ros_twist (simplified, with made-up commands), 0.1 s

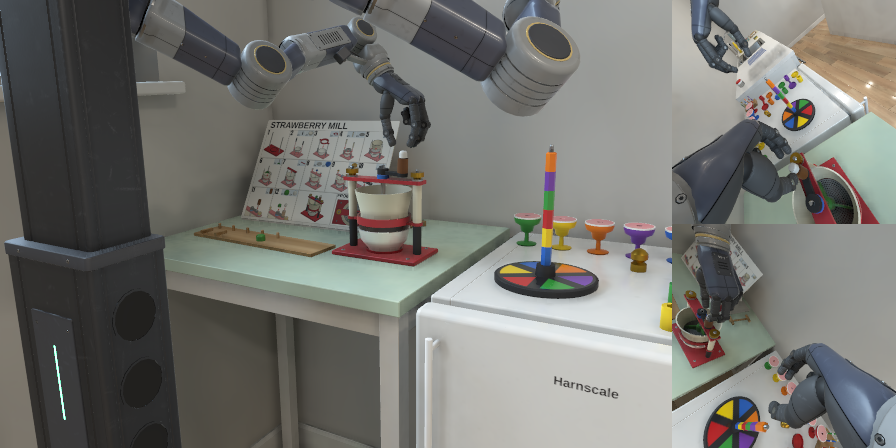R 546 -341 1204, 0 0 -100, 91 42 0, 40, tips 15 19 124, 24 75 125, 7 74 125, -10 40 66, -21 39 59. L 564 -98 1098, -2 -1 -100, 2 100 -1, 29, tips 15 -25 124, 23 -68 126, 7 -69 126, -10 -40 66, -21 -39 59. Base. Camera -564 -655 1218, 82 53 -23, 53 -85 -3

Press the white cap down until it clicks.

right_twist: {linear: {x: 0.000, y: 0.000, z: 0.000}, angular: {x: 0.00, y: 0.00, z: 0.00}}
right_gripper: {position: 0.041}
right_thumb: {thumb_x: 0.000, thumb_y: 0.000, thumb_z: 0.000}
right_index: {index_x: 0.000, index_y: 0.000, index_z: 0.000}
right_middle: {middle_x: 0.000, middle_y: 0.000, middle_z: 0.000}
right_ring: {ring_x: 0.000, ring_y: 0.000, ring_z: 0.000}
right_little: {little_x: 0.000, little_y: 0.000, little_z: 0.000}
left_twist: {linear: {x: 0.000, y: 0.000, z: 0.000}, angular: {x: 0.00, y: 0.00, z: 0.00}}
left_gripper: {position: 0.029}
left_thumb: {thumb_x: 0.000, thumb_y: 0.000, thumb_z: 0.000}
left_index: {index_x: 0.000, index_y: 0.000, index_z: 0.000}
left_middle: {middle_x: 0.000, middle_y: 0.000, middle_z: 0.000}
left_ring: {ring_x: 0.000, ring_y: 0.000, ring_z: 0.000}
left_little: {little_x: 0.000, little_y: 0.000, little_z: 0.000}
cmd_vel: {linear: {x: 0.000, y: 0.000}, angular: {z: 0.00}}
